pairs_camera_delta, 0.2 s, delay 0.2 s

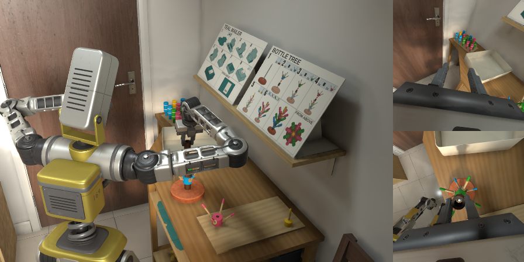R -39 49 1546, -10 71 70, 96 -11 24, 28. L -417 -120 1627, 32 1 95, 93 18 -32, 46. Base. Camera 1047, 1 -88 -47

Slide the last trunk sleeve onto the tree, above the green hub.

R: position x=+0 y=+36 z=+18 rotation rx=+0.0 ry=+0.0 rz=+0.0 grip=-10 | L: position x=+0 y=+0 z=+0 | base forward=+0 left=+0 turn_left=+0.0
